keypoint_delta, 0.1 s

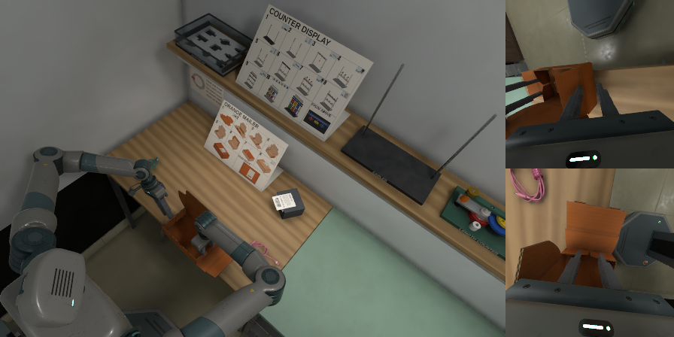R -45 1423 542, 2 100 -1, -66 0 -75, 42. L -237 1416 698, 37 87 -33, -65 50 58, 35. Base. Camera 2308, 9 82 57, 99 -11 0

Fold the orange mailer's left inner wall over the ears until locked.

R501506499502500505496500498 L509511493503498496497502501 B500500500
